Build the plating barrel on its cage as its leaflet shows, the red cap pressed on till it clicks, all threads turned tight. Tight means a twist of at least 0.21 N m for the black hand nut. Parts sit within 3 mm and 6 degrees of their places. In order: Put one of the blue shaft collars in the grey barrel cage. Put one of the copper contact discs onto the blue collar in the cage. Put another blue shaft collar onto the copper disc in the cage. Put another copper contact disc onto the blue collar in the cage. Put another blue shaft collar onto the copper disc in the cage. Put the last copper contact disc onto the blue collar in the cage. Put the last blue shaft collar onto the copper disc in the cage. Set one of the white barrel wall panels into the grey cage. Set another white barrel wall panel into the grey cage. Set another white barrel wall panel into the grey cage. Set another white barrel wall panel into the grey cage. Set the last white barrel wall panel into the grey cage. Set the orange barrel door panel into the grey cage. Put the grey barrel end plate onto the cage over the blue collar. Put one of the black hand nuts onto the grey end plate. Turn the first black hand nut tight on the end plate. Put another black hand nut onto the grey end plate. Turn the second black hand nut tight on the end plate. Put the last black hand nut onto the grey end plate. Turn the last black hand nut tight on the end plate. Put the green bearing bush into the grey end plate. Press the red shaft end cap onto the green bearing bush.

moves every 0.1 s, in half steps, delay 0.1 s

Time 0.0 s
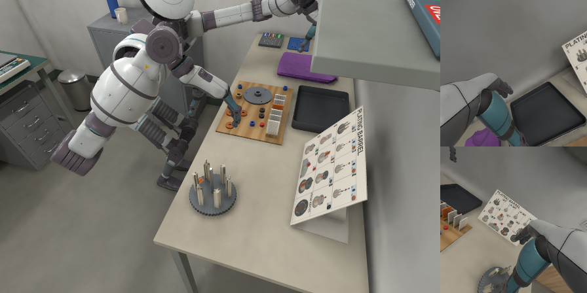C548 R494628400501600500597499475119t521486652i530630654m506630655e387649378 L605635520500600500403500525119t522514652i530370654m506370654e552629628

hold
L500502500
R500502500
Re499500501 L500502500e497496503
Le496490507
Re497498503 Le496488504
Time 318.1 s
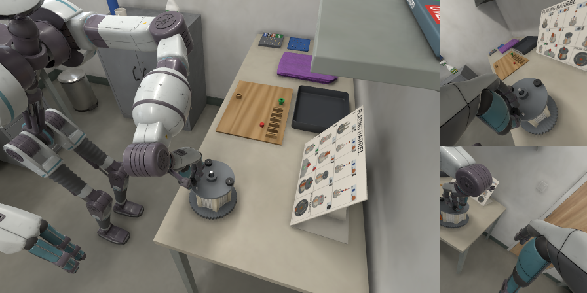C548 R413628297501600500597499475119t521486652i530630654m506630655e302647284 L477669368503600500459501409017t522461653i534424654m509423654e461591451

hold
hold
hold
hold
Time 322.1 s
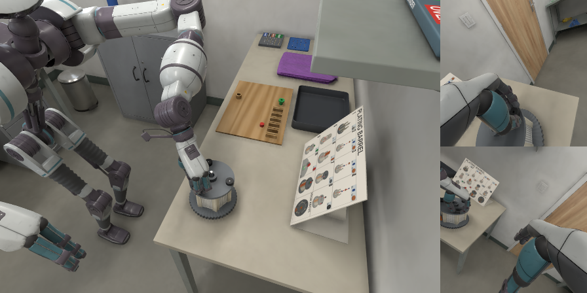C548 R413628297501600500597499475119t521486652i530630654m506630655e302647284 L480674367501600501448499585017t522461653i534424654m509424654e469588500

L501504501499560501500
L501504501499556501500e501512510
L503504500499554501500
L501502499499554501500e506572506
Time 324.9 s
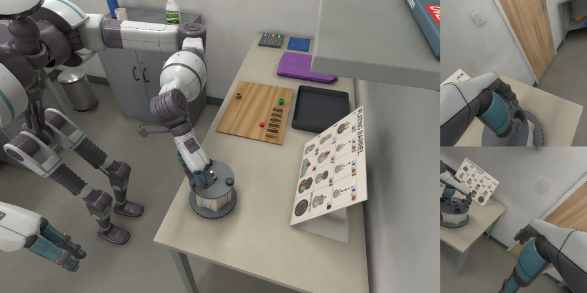C548 R413628297501600500597499475119t521486652i530630654m506630655e302647284 L480668367499600500419499558032t521468653i533416655m509416654e469616499

L499500499503398497500e496502402
L497502497503394497500
L499500496504396499500e489476387
L497502497504408499500e489438395
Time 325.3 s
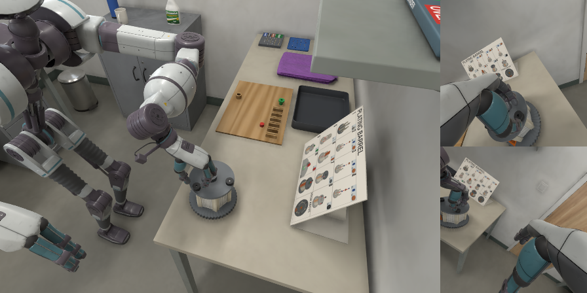C548 R413628297501600500597499475119t521486652i530630654m506630655e302647284 L479668367498600498401498486032t521468653i533416655m509416654e468616478

L501498499506422497500e488424411
L500508500504442499500e488444433
L500514500504462499500t500498500i500502500m500502500e489462455
L501524501503480500500t500494500i500505500m500505500e493472473
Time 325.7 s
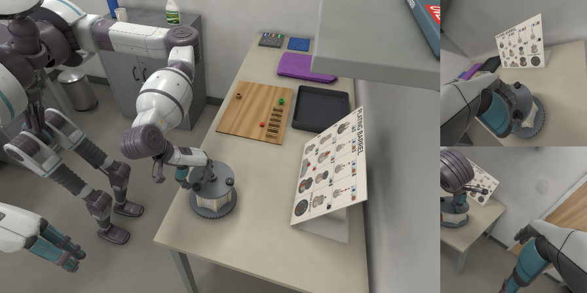C548 R413628297501600500597499475119t521486652i530630654m506630655e302647284 L479670366500600499417500444032t521468653i533416655m509416654e466604464

L501528501t500491500i500508500m500508500e496474484
L500520503t500490500i500505500m500505500e497484489
L500504500t500501500i500505500m500505500
Lt501495498i500503499m499503499
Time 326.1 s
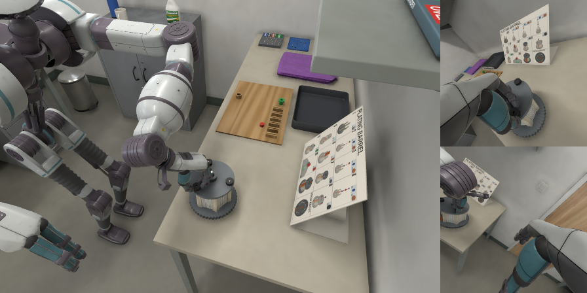C548 R413628297501600500597499475119t521486652i530630654m506630655e302647284 L479673366500600500419500441020t521463654i534422655m509422655e465601462

Lt502482494i499509497m499509496
L500502500500502500500t503469489i498514495m499514494
L500500500500514500500t504466487i497515494m499515493
L500500500500530500500i497516494m499515493
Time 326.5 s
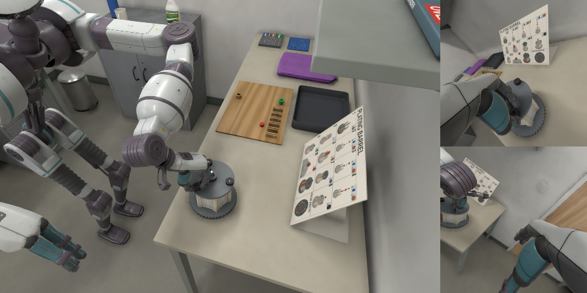C548 R413628297501600500597499475119t521486652i530630654m506630655e302647284 L479674366500600500417500445017t522461653i534424654m509424654e465600463

L501500501500550500500
L501498501500568500500m499515493e514472562
L501500501499588501500
L501498501499602501500e515476600
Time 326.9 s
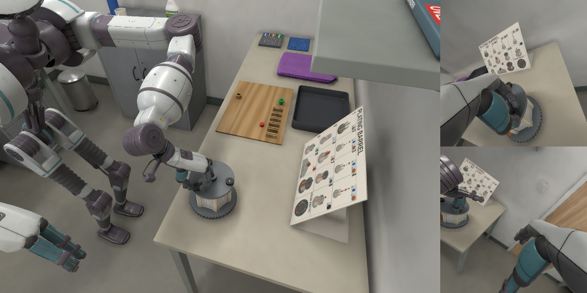C548 R413628297501600500597499475119t521486652i530630654m506630655e302647284 L479674366500600501400500491016t522461653i533424654m508424654e468596476

L501498504499608501500
L500500503499608501500e508492610
L501498501496598501500
L501498501496586501500e500490568
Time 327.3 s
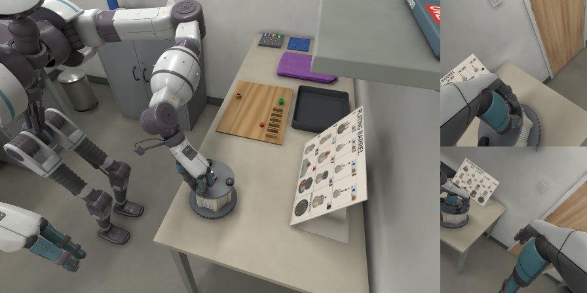C548 R413628297501600500597499475119t521486652i530630654m506630655e302647284 L479674367501600502423500563016t522461653i534423654m508424654e470594496

L501500501497576503500e497474545
L501500501499566504500t502468487
L503498500497560503500
L503500500497556503500
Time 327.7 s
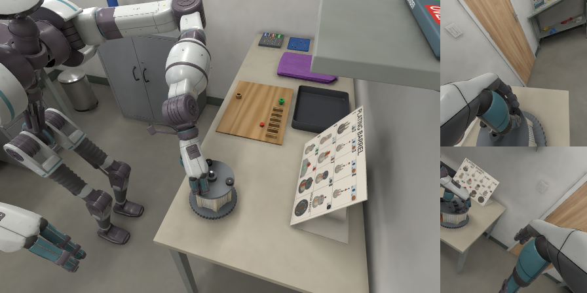C548 R413628297501600500597499475119t521486652i530630654m506630655e302647284 L480674367501600501464499593016t522461653i534423654m508424654e469590502

L503498500499556501500
L501498499499556501500
L501498499499556501500e503574500
L501498499500554503500e501600490
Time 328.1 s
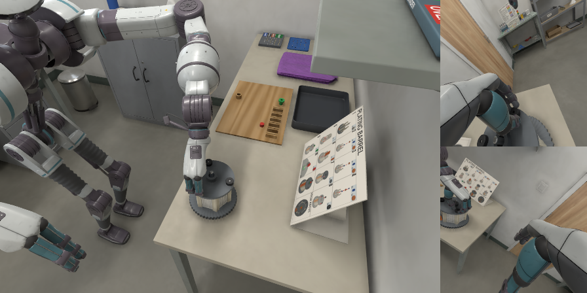C548 R413628297501600500597499475119t521486652i530630654m506630655e302647284 L480674367501600500505500600016t522460653i534423654m508424654e470600503

L503500497500558503500e497608477
L503500497501568501500
L501500499501566501500t500482494i499510497m500508497
L500500497501552501500t500498500i500501500m500501500
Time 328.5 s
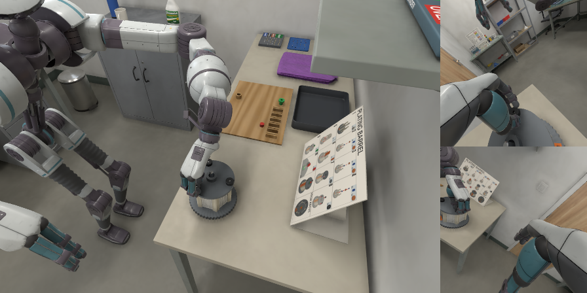C548 R413628297501600500597499475119t521486652i530630654m506630655e302647284 L480674367501600500550500587017t522461653i534423654m508424654e469617496

L500498497t500501500i500499500m500499500
L500494500501494501500
L500486500501466501500t499500500i500499500m500499500
L499478501500442500500i500499500m500499500
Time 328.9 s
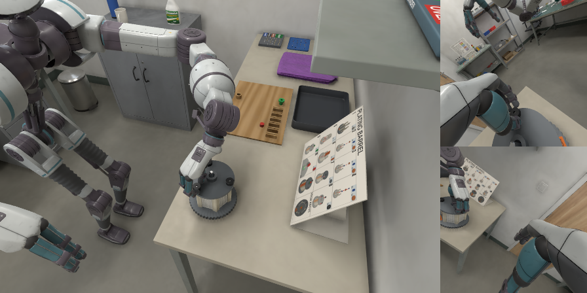C548 R413628297501600500597499475119t521486652i530630654m506630655e302647284 L480673367500600500550500587021t522463653i534421655m508422654e469617496

L499476501500428500500t500504500i499496500m500496500e504446555
L499482501499430499500t500505500i500495500m500495500e503440545
L497488500499436499500i500496500m501495500e500444534
L497492500497438500500e500460520
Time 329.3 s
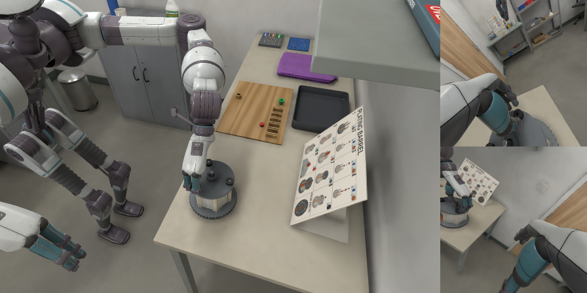C548 R413628297501600500597499475119t521486652i530630654m506630655e302647284 L480669367500600501501499600030t522467653i534417655m508417654e470605504

L497494500499434501500e499502516
L497498500500432500500e500526503
L499498499500430497500
L499500499500426497500
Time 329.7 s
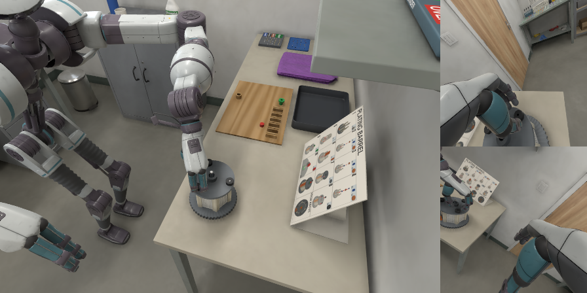C548 R413628297501600500597499475119t521486652i530630654m506630655e302647284 L480668367499600501453499588031t522468653i534416655m509416654e470607505

L497496497500418497500
L497500497501412499500e502498439
L499500496501402499500
L500500497501392499500e495500392
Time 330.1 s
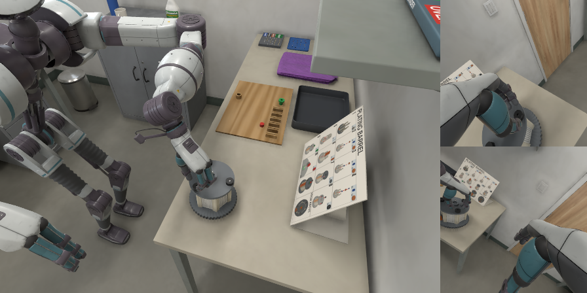C548 R413628297501600500597499475119t521486652i530630654m506630655e302647284 L480668367499600499409499541031t522468653i534416655m509416654e470607494

L497502497503396497500
L497502497506408497500e488500397
L497510497504428499500e488482417
L499514499504450499500t500499500i500501500e489468438
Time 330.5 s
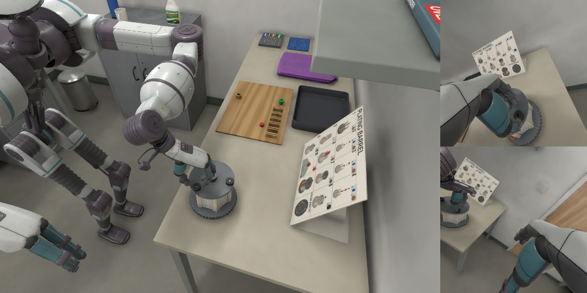C548 R413628297501600500597499475119t521486652i530630654m506630655e302647284 L479669366500600498403499475031t522468653i534416655m509416654e468607474

L500520500504472499500t500496500i500504500m500504500e493480465
L499530501t500492500i500507500m500507500e496502482
L499524501t500490500i500507500m500510500
Lt500496500i500505500m500505500
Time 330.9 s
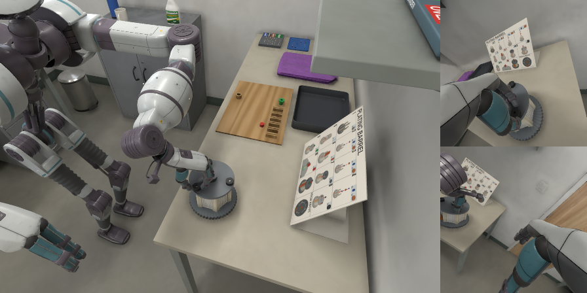C548 R413628297501600500597499475119t521486652i530630654m506630655e302647284 L479673367500600500407500463020t522462653i534421655m509422655e467606470

L500504500t500498499i499502499m500500499
Lt501485495i498507498m499505497
Lt503472489i498513495m499512494
L500502500500510500500t504467487i498517494m499515494
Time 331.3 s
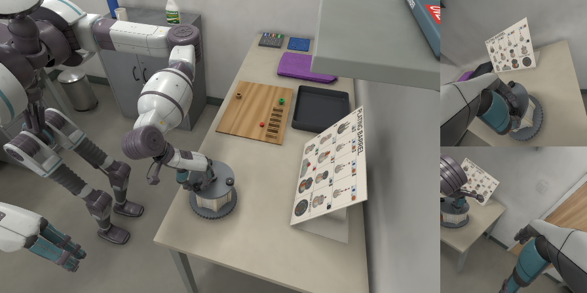C548 R413628297501600500597499475119t521486652i530630654m506630655e302647284 L479674366500600500407500463018t522461653i533422655m509423654e467606469

L501500501500522500500
L501500501500542500500i497517494m499515494
L501500501500562500500e511480559
L501500501499582501500
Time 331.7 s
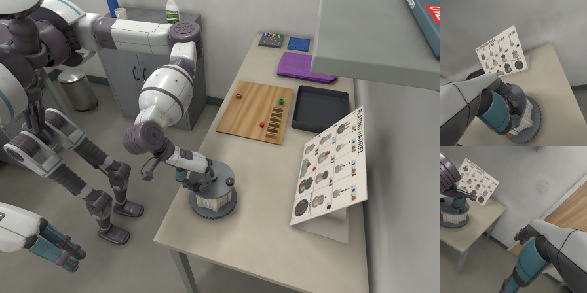C548 R413628297501600500597499475119t521486652i530630654m506630655e302647284 L479674367501600501400501492016t522460652i534423654m508424654e468603477

L501500501499598501500e511484599
L503500503499602501500
L503500503499600501500e502494591
L501500501497592503500e500490574
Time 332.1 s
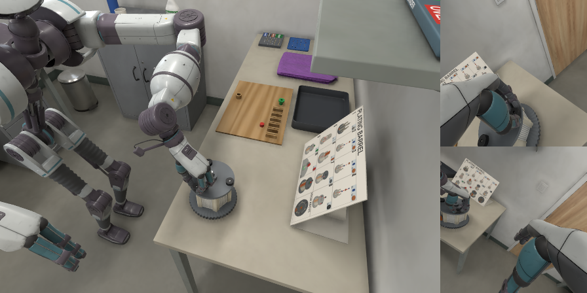C548 R413628297501600500597499475119t521486652i530630654m506630655e302647284 L479674367501600502420499560016t522460652i534423654m508424654e470600496

L501500501497580503500e498478552
L501500501497570503500
L503500500497566503500e498496524
L501500499497564503500
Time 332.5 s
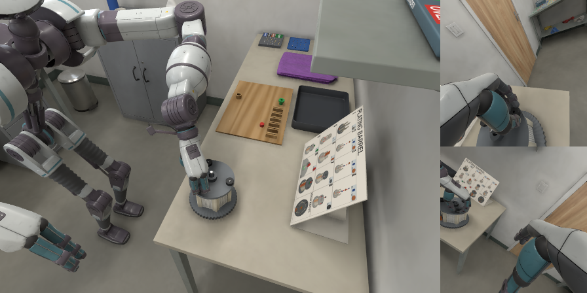C548 R413628297501600500597499475119t521486652i530630654m506630655e302647284 L480674367500600501464499593016t522460652i534423654m508424654e470597504

L501500499497560500500
L501500499499558501500
L501500499499562501500e500570492
L503500497499566501500t502469488e497606477
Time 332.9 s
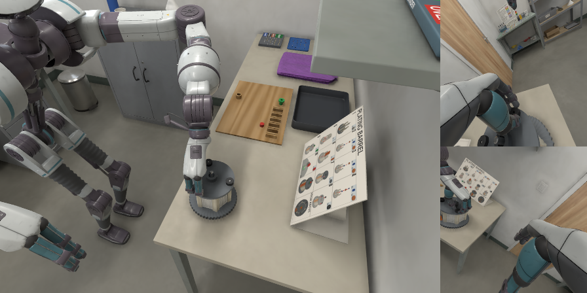C548 R413628297501600500597499475119t521486652i530630654m506630655e302647284 L480674367501600500509499600016t522460653i534423654m508424654e470605504

L501500496500568503500e492618460
L500500497501570501500e488602442
L500502497501572501500t502470488m500513494
L500502497501564501500t501485496i499508498m500507498
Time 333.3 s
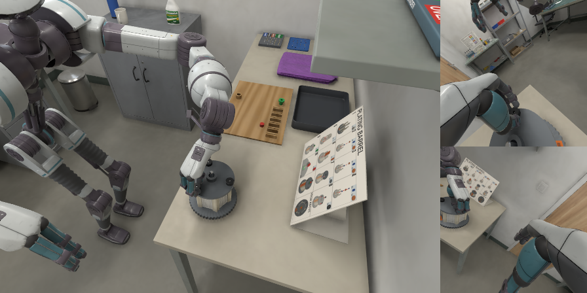C548 R413628297501600500597499475119t521486652i530630654m506630655e302647284 L480674367500600500557500582016t522460653i534423654m508424654e468625493

L500500497501548501500t500501500i499500500m500501500
L499498499501518501500i500499500m500499500
L499494499503488500500
L500486500501458499500t500499500i500499500m500499500e505486542
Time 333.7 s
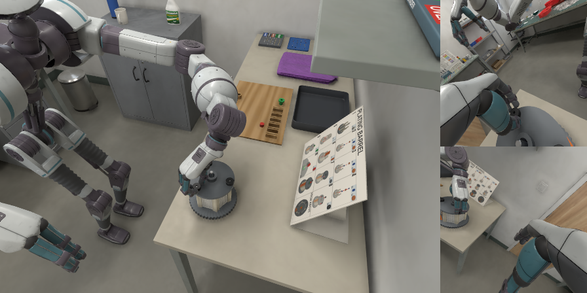C548 R413628297501600500597499475119t521486652i530630654m506630655e302647284 L480673367500600500569500572021t522463653i534421655m508422654e467626488

L499478501500434500500t500500499i500498500m500498500e507476566
L499478504500424500500t500505500i500495500m500495500
L499482501499426499500m500494500
L499488501497428500500t499505501m501496500
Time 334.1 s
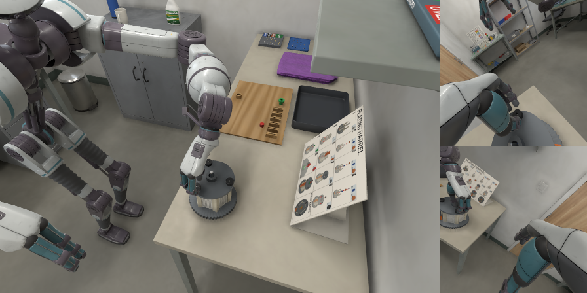C548 R413628297501600500597499475119t521486652i530630654m506630655e302647284 L480669367500600501525499597028t522466653i534417655m508418654e468620501

L497492500497430500500m501498500
L499494499499430499500m501499500e496522521
L497498500499428499500e489568506
L499502501499424499500
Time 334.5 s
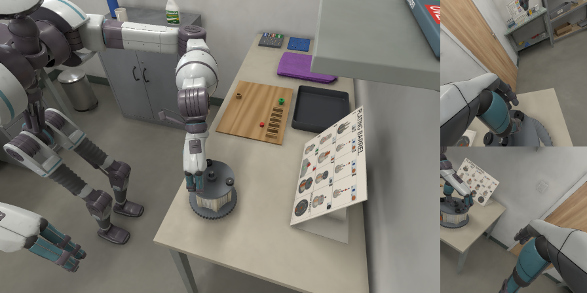C548 R413628297501600500597499475119t521486652i530630654m506630655e302647284 L479668367499600501472499596032t521469654i534417655m509416654e468624506

L500498500500420497500
L499498499500416497500
L497500497501408499500
L500500497501398499500
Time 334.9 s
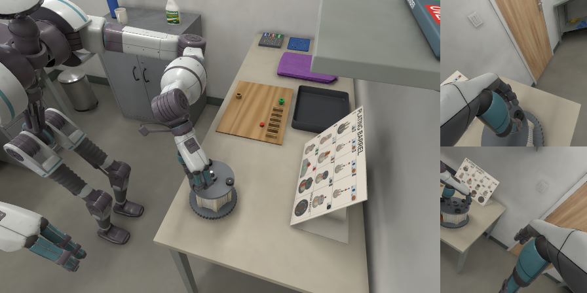C548 R413628297501600500597499475119t521486652i530630654m506630655e302647284 L479668367499600500421499561032t521469654i534417655m509416654e467628499

L500500497503396497500e495508401
L499502496503404497500e498478401
L497504497504420496500e502446417
L500510500506442497500e502446436
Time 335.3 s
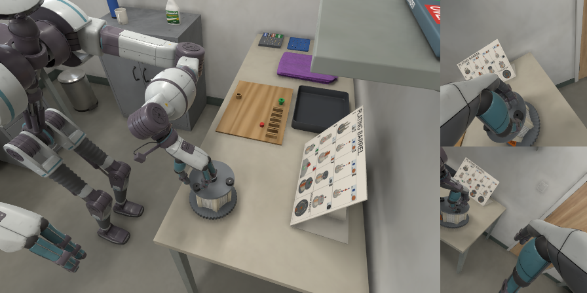C548 R413628297501600500597499475119t521486652i530630654m506630655e302646284 L479669366499600499400499496032t521469654i534417655m509416654e467625481

L500516500504464499500t500496500i500503500m500502500e502456459
L501526501503484500500t500492500i500506500m500506500e502464479
L501526501t500489500i500509500m500509500e503470492
Lt500494500i499505500m500505500e501484496
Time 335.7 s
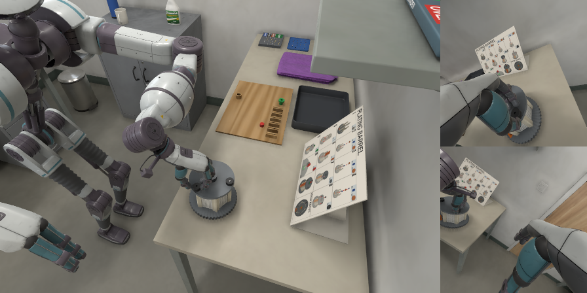C548 R413628297501600500597499475119t521486652i530630654m506630655e302647284 L479673367500600500402500480021t521463654i534422655m509421654e467617475

L500504500500500500500t500499499i499501500m499500500
L500502500t501488496i498506498m500504498
Lt502475492i498512496m499510496
L500502500500504500500t504465486i497518493m499516493
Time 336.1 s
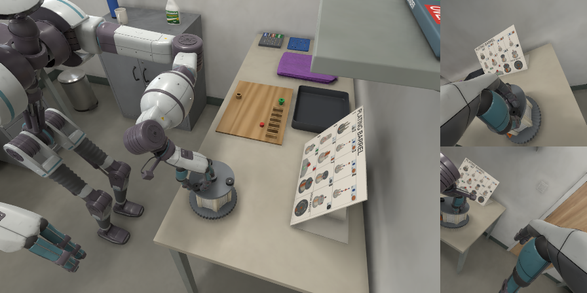C548 R413628297501600500597499475119t521486652i530630654m506630655e302647284 L479674366500600500402500480018t522461653i534422655m509422654e467616475

L500500500500514500500
L500500503500530500500t504466486
L501500501500548500500t503467487i497518494m500515493e510482552
L503500503500566500500
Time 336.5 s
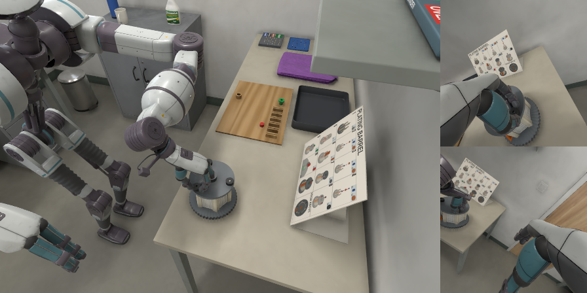C548 R413628297501600500597499475119t521486652i530630654m506630655e302647284 L479674366500600501400500501016t522460653i533423654m508423654e468615481

L503498503499582501500
L503500503499590501500e505490591
L503500503499594501500
L501500501497592503500e500488574
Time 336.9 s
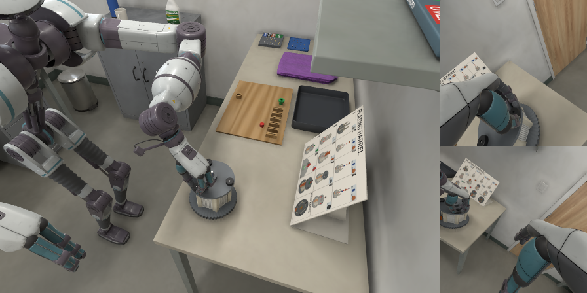C548 R413628297501600500597499475119t521486652i530630654m506630655e302647284 L479674367501600502421500561017t522460653i534423655m508423654e470612498

L501500501497584503500e500476554
L503500500497576503500
L503500500497570503500
L503500500499568501500e499504510
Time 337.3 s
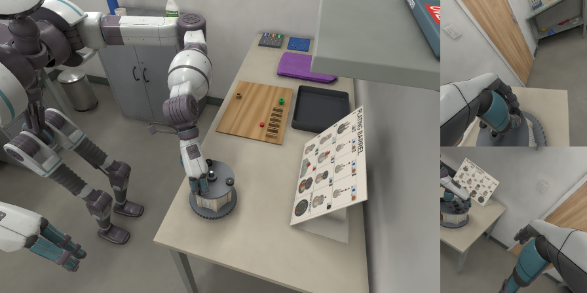C548 R413628297501600500597499475119t521486652i530630654m506630655e302647284 L479674367500600501468499595016t522460653i534423655m508423654e469609506

L503500500499566501500
L501500499499564501500
L503500497499564501500e497550475
L503500497500566503500e493576462
